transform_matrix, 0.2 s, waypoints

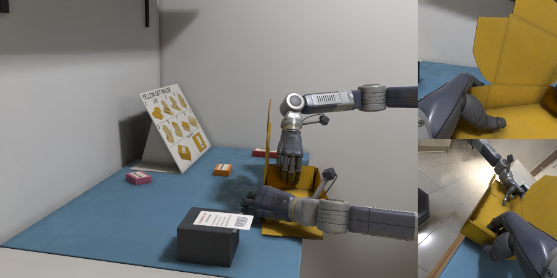R 585 -109 853, 0 0 -100, -3 100 0, 16, tips 12 36 122, 20 66 125, 4 67 125, -13 66 121, -27 65 109. L 665 112 847, 30 -81 -50, -90 -8 -42, 41, tips 26 1 124, 22 -56 127, 7 -53 116, -12 -85 122, -27 -87 109. Base. Camera 609 1221 1253, 18 -96 -21, -98 -18 1
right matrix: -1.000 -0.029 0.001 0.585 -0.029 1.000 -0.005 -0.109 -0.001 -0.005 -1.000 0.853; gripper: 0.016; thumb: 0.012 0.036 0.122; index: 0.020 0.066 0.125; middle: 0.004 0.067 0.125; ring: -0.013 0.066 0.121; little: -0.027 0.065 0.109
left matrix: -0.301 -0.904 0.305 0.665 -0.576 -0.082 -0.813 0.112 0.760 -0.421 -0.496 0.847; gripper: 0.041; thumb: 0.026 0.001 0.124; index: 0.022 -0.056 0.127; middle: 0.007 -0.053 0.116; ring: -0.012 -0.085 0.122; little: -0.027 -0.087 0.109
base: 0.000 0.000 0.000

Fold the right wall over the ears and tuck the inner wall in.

right matrix: -1.000 -0.023 -0.003 0.586 -0.023 1.000 -0.008 -0.119 0.003 -0.008 -1.000 0.850; gripper: 0.000; thumb: 0.013 0.058 0.112; index: 0.020 0.047 0.118; middle: 0.005 0.056 0.120; ring: -0.012 0.060 0.119; little: -0.028 0.066 0.109
left matrix: -0.326 -0.889 0.322 0.665 -0.603 -0.067 -0.795 0.109 0.728 -0.453 -0.514 0.832; gripper: 0.026; thumb: -0.010 0.001 0.120; index: 0.021 -0.055 0.126; middle: 0.005 -0.045 0.111; ring: -0.013 -0.085 0.122
